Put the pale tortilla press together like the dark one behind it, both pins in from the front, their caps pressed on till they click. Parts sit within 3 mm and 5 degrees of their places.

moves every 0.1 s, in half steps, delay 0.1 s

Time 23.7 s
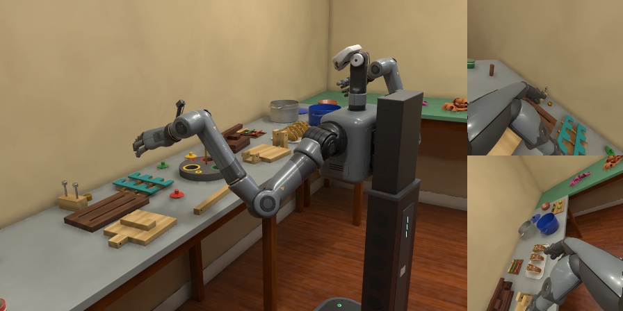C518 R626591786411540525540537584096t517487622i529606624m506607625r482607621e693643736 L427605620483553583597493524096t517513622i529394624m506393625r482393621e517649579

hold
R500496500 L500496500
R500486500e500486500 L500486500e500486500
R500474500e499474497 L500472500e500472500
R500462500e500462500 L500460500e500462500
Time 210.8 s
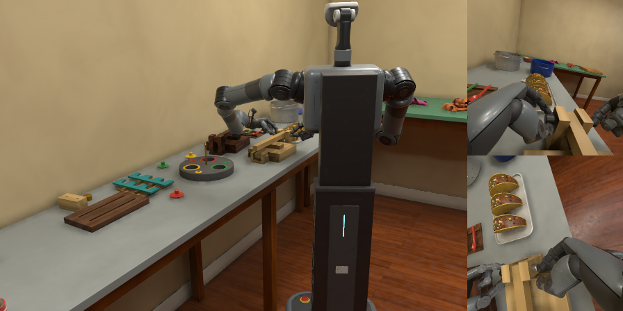C518 R573654796413545518549581533004t517532623i525562625m506544575r487540567e664632716 L549654817575562478464511407006t515470623i525441624m506455567r487459559e488590729

Lt500501500i500499500
Lt500502500i500498500
Lt500503500i500498500
Lt500506500i500493500m500500501r500500501
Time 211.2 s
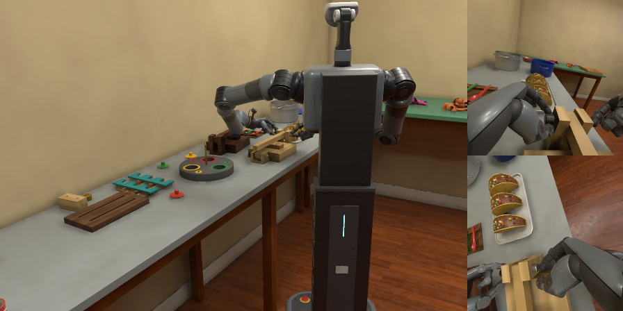C518 R573654796413545518549581533004t517532623i525562625m506544575r487540567e664632716 L549654817575562478464511407009t515472623i525439625m506455567r487459559e488590729

Ri500500501 Lt501504500m500501504r500501504
Lt502502500m500500505r500501505
Li500497500m500500505r500501505
Lm500500504r500500504
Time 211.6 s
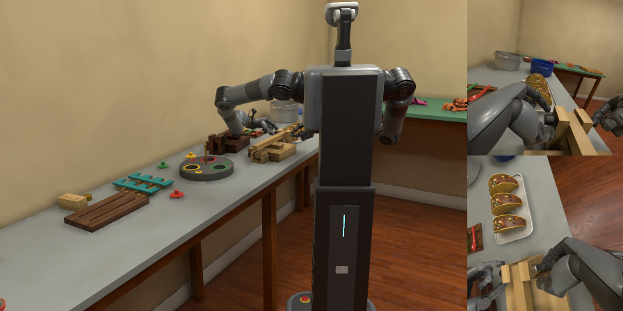C518 R573654796413545518549581533004t517532623i525561625m506544575r487540567e664632716 L549654817575562478464511407016t516477623i525432625m506456570r487459563e488590729

L498494499m500500503
L495488497
Ri500500499 L492482497m500500501
L489482498
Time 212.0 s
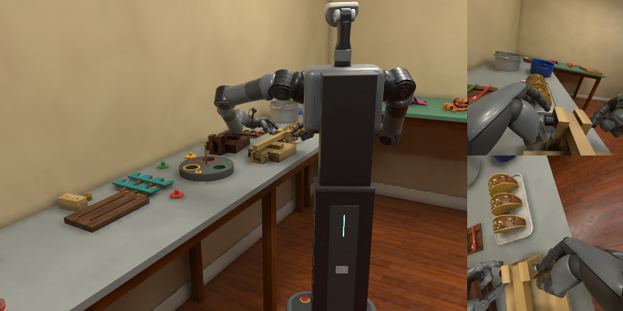C518 R574654796413545518549581533004t517532623i525561626m506544575r487540567e664632716 L549653817575562478464511407017t517477623i526431625m506456574r487460566e487589729

L481488507
L475496513t500498500i500502500
L471506508t500495500i499504500
L474516500
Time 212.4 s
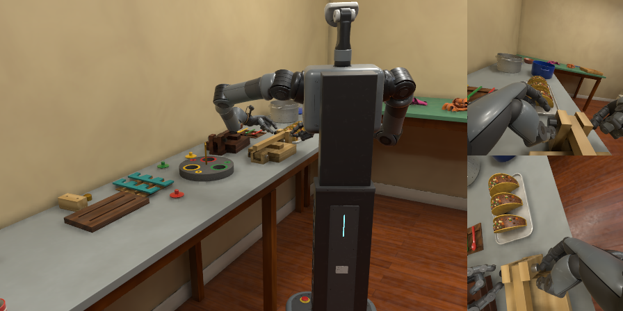C518 R573654796413545518549581533004t517532623i525561625m506544575r487540567e664632717 L545650818575562478464511407017t517476623i526431625m506456574r487459566e487588728

L483522494t500496500i499504500
L491520492t500497500i499504500
L499514494t500497500i499504500
L504508498t500501500i500501500
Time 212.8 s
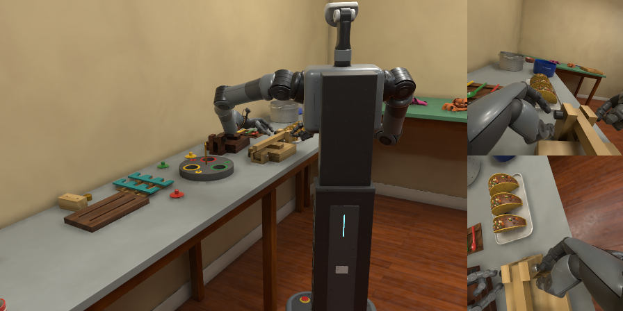C518 R573654796413545518549581533004t517532623i525561625m506544575r487540567e664632717 L541654817575562478464511407009t517471623i525436625m506456574r487459566e487590728

L506504499t501496499i500504499r500500499
L504502498t500499500i500501500r500500501
Lt500498500i500502500r500501500
Lt500495499i499505498m500500498r500500499
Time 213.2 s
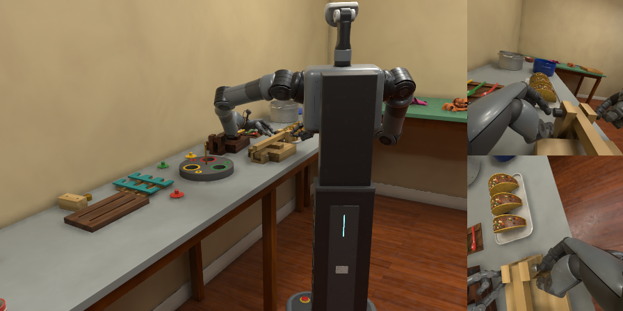C518 R573654796413545518549581533004t517532623i525561625m506544575r487540567e664632717 L542655816575562478464511407005t517469623i525440624m506456574r487459566e487590728

Lt500500501i500500501m500500501r500501500
Lt500499500i500501500m500500501r500499500
Ri500499501 Lt501495499i500505499m500500499r500500498
L501500498t500501500i500499500m500500501r500500501
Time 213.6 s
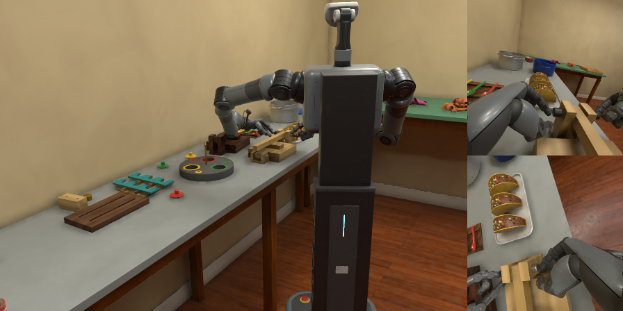C518 R573654796413545518549581533004t517532623i525561625m506544575r487540567e664632717 L542655816575562478464511407002t517467623i525441625m506456575r487460566e487590728

R496498502 L504500498i500497501m500500501r500500501
R492500505i500499500 L505500496m500500501e497490501
R488500507 L506502494
R486500507 L513502491
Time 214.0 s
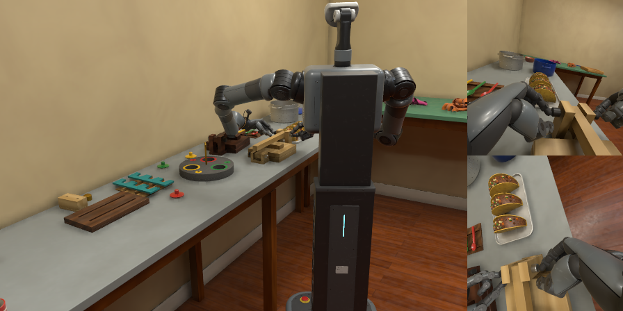C518 R573654796413546518549581533003t517532623i525560625m506544575r487540567e664632717 L542655816575562478464511407004t517468623i525440625m506456575r487460567e487589728

R483500508 L518502490500502500500i500499500
R480500509i500501500 L522502488i500499500
R477498509i500502500 L524504485i500498500
Ri500503500 L526506486
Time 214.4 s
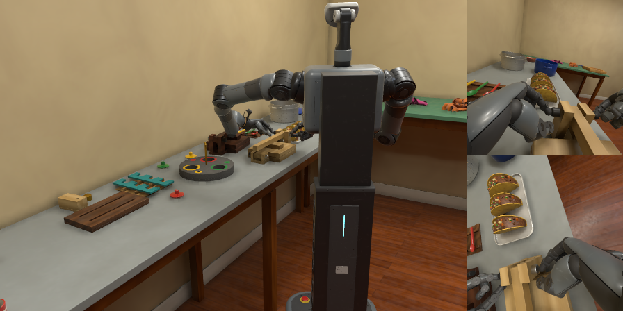C518 R573655797413546519550581532002t517532623i524558624m506544575r487540567e663632718 L542655816575563480466511407004t517468623i525440625m506456575r487460567e486588727

Ri500504501
Ri500505501 Li500499501
Ri500505502
hold
R478498508i500505502 L530506483
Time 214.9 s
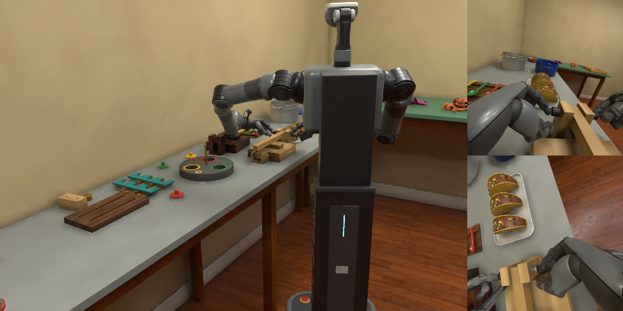C518 R572655797414547519550581532003t517532623i525559624m506544575r487540567e662632718 L542655816575563480467511406004t517468623i525439624m506456575r487460567e486588727

R477498509 L534506481
R476498508i501506503 L536508481
R473496509i501507503 L537508479
Ri501508503 Li500500501
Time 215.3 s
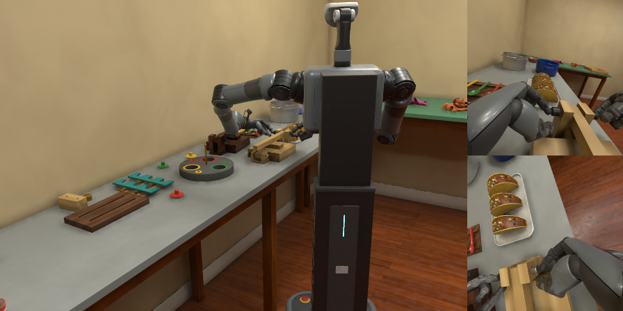C518 R573655798414547519551580531002t517532623i524558623m506544575r487540567e662632718 L542655816575563481468511406005t517468623i525439625m506456575r487460567e485588726

Ri501509503 L539508480
Ri501510503
hold
R475496505i501511503e492490512 L538508482i500501500
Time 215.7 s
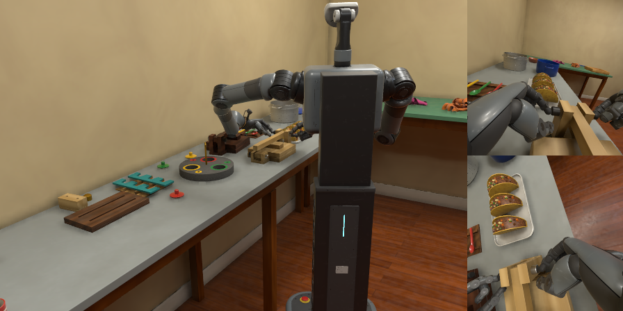C518 R573655798414547519551580531002t517532623i524558624m506544575r487540567e662632718 L541655816575564482468511406005t517468623i525438625m506456575r487460567e485588726

R483496501 L529508488i500502500
R493496496i501511503 L517506496
R503498492i501509503 L502504504i500502500
R508500491 L491502511t500502500i500499500
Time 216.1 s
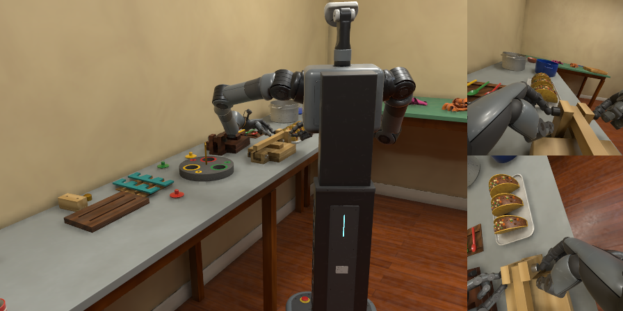C518 R573654797413546519550581532005t517532623i525563626m506544575r487540567e663631718 L542655816575563480466511407005t517468623i525439625m506456575r487460567e486588727

R513500491i500499500 L490498515t500508500i501492500
R512500493i499493498 L497496515
Ri499492497 L507496514
L511494516
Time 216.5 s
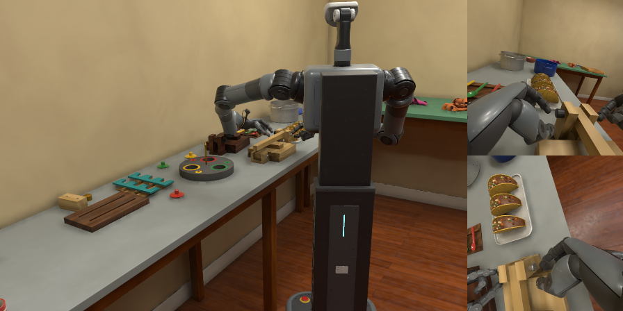C518 R574654795413545518549581533007t517532623i525567627m506544575r487540567e665632716 L541655819575562478464511407013t517474623i525434625m506456575r487460567e488589730

R501500498 L516496505
Ri500499500 L520500491
L522500484
L520498484
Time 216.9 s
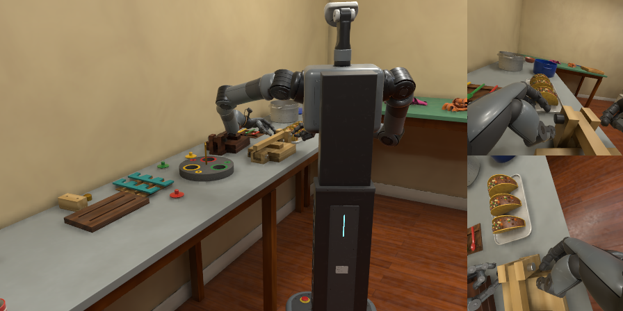C518 R575654795413545518548581533004t517532623i525561625m506544575r487540567e666632716 L544654820575562478464510407016t517476623i525431625m506456575r487460567e489589731

L513498491
hold
hold
hold
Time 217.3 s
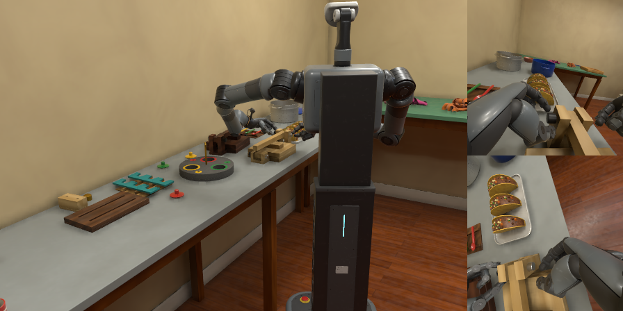C518 R575654795413545518548581533004t517532623i525561625m506544575r487540567e666632716 L547654818575562478464511407016t517476623i525431625m506456575r487460567e488589730

hold
Lt500495500i499507499
hold
Lt500495500
Lt500496500i500505500
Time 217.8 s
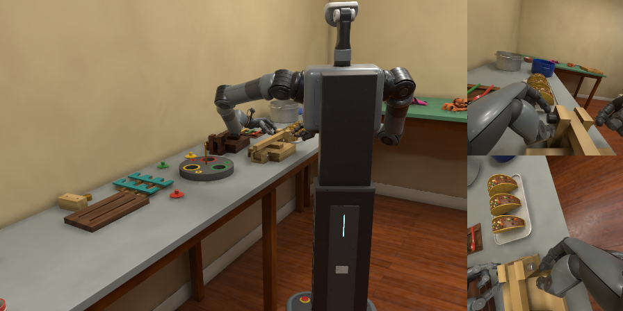C518 R575654795413545518549581533004t517532623i525561625m506544575r487540567e666632716 L547654818575562478464511407011t517473623i525436625m506456575r487460567e488589730

Lt500496500i500499500
Lt500499500i500501500
Lt501495499i500506498m500500498r500500498
Lt501492497i499511496m500500497r500500497
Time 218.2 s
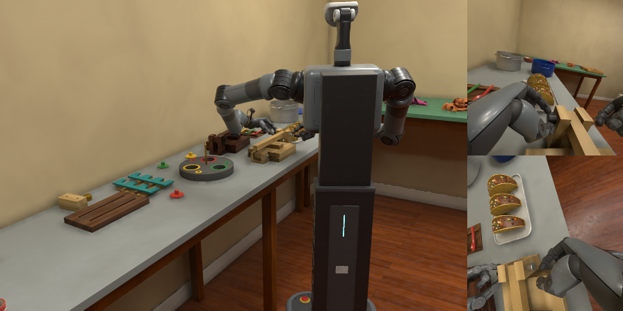C518 R575654795413545518549581533004t517532623i525561625m506544575r487540567e666632716 L547654818575562478464511407007t517470624i525437625m506456575r487460567e488589730

Lt501490497i499511496m500500497
L496500502t501489497i499512496m500500497r500500497
L493500503i499511497m500500497r500500497
L493500503m500500497
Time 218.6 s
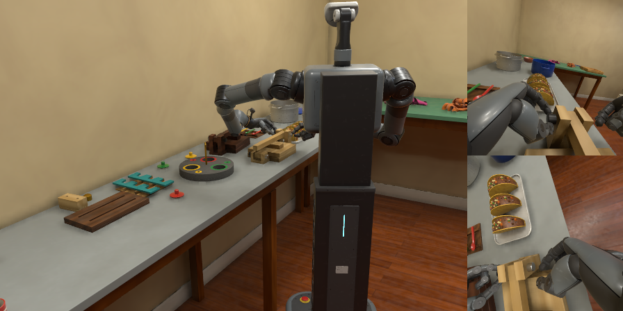C518 R575654795413545518548581533004t517532623i525561625m506544575r487540567e666632716 L547654818575562478464511407006t516470623i525439624m506456572r487460564e488589730

Lt502489497m500500497r500500497
hold
R499500502 Lm500500497r500500497
R497500501 L494502501
hold
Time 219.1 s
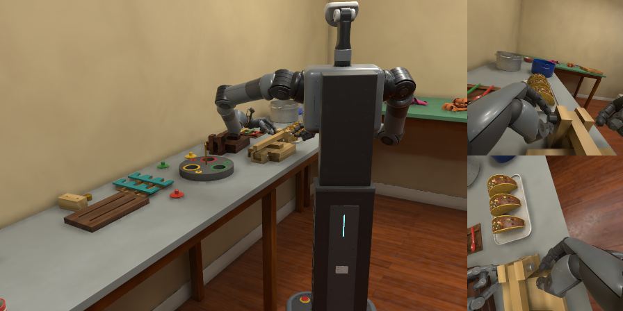C518 R575654795413545518548581533004t517532623i525561625m506544575r487540567e666632716 L546654818575562478463511408006t516470623i525440625m506456567r487460559e488589730

Lt501494499i500506498
Lt499500500i500501500m500500501r500500501
Lt500501500i500499500
Lt500502500i500499500
R502500501 Lt500502500i500498500
L500500500t500503500i500498500
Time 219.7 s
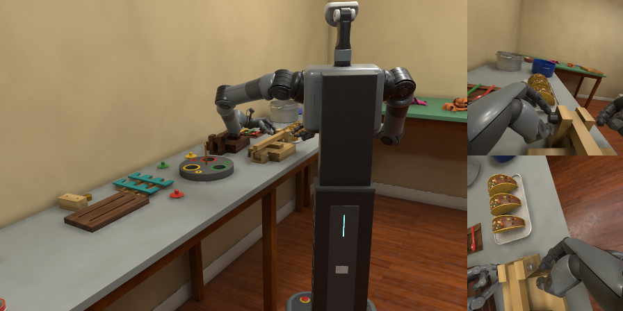C518 R574654795413545518548581533004t517532623i525561625m506544575r487540567e665632716 L546654818575562478464511407008t516471623i525437625m506456567r487460559e488589730

Lt500505500i500493500m500500503r500500503
Li501494500m500500505r500500505
Li500496500m500500506r500500506
Lm500500505
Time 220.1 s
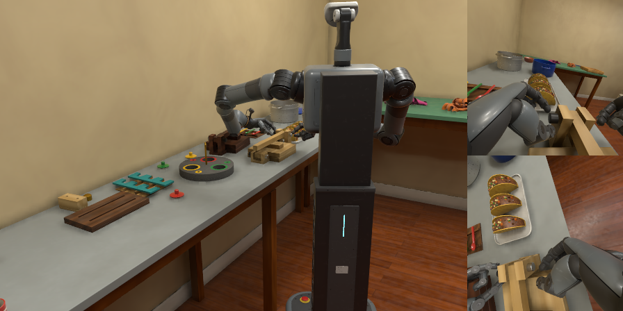C518 R575654795413545518548581533004t517532623i525561625m506544575r487540567e666632716 L546654818575562478464511407015t516476623i525432625m506456569r487460562e488589730

Lr500500503
Lt501500500
R509490494 L491492506m500500501
R521472485 L476478515
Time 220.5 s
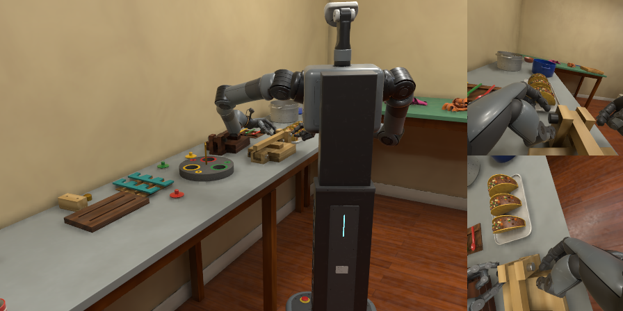C518 R575654795413545518549581533004t517532623i525561625m506544575r487540567e666632716 L546654818575562478464511407017t516477623i526431625m506456574r487460566e488589730

R530446479 L475452517
R532422476e523494505 L486424510
R532408476t500494500i501506500e522488514 L496402502t500505500i501495500
R531402477t500488500i501512500 L499398497t500511500i501490500
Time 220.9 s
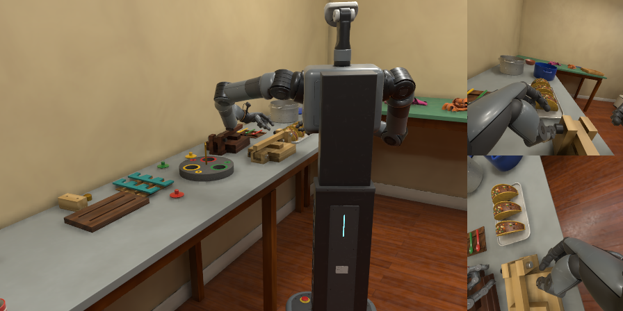C518 R580643791413545518549581533004t517532623i525561625m506544575r487540567e670632715 L542644821575562478464511407017t517477623i526431625m506456575r487460567e487584730

R527412480t500483500i502516500 L501410498t500516500i502485500
R522432484t500482500i502518500 L500430500t500518500i502483500
R513458491t500482500i502518500 L499458502t500518500i502482500
R504482498t500481500i502518500 L501482503t500518499i502482499
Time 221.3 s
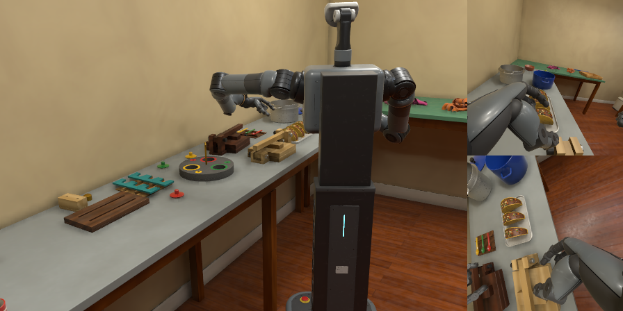C518 R586625787413545518549581533028t517516624i526577625m506544575r487540567e672630718 L542625821575563478464511407039t517491624i527416626m506456575r487460567e484574727

R500496500t500481500i502518500 Lt500516498i501485498
Rt500482498i501516499
Ri501511499
L499500497
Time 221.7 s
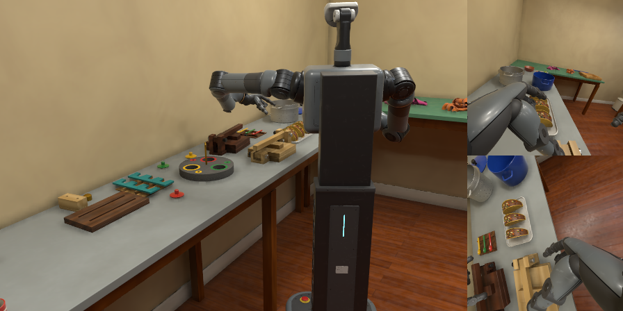C518 R587623787413545518549581533063t517493623i529601625m506544575r487540567e672629719 L542623821575562478464511407069t517512622i529396624m506456575r487460567e484573727

hold
hold
hold
hold
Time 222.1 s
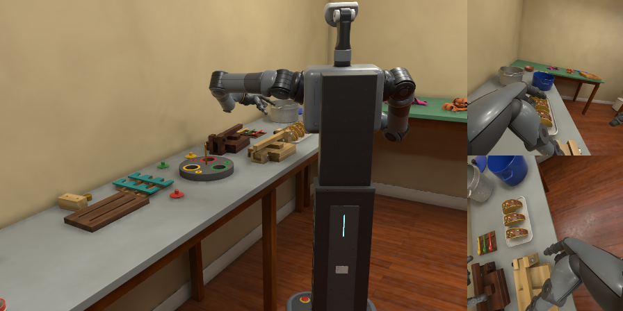C518 R587623787413545518549581533070t517487622i529604624m506544575r487540567e672629719 L541623821575562478464511407071t517513622i529395624m506456575r487460567e483573727

hold
hold
hold
hold
